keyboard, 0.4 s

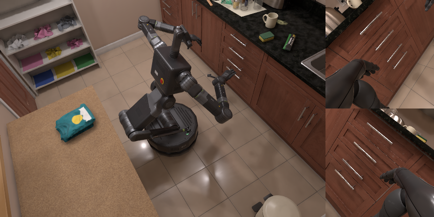R 375 1556 1446, 31 88 36, 57 -47 67, 96, tips 15 -12 123, 21 106 124, 4 106 125, -13 107 122, -28 104 102. L 123 1488 1799, 18 98 1, -98 18 -7, 96, tips 15 13 123, 21 -106 124, 3 -106 125, -13 -106 121, -27 -101 104. Base. Camera 2229, -9 80 60, 99 11 0

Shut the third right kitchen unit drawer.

esc
